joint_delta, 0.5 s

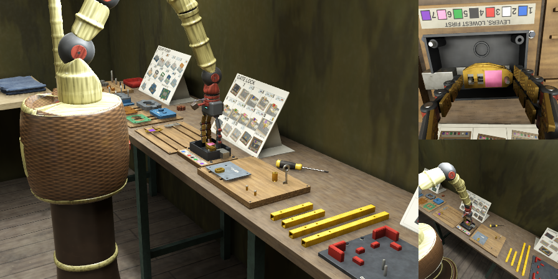R joints -5 30 39 91 0 20 -10, 553 48 55, 0 0 -100, -26 97 0, 86. Torso joints 410. Base. Camera -19 -1983 801, 25 91 -33, 96 -27 -1

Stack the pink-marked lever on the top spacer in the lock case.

R482466492522498521490505 B500500500
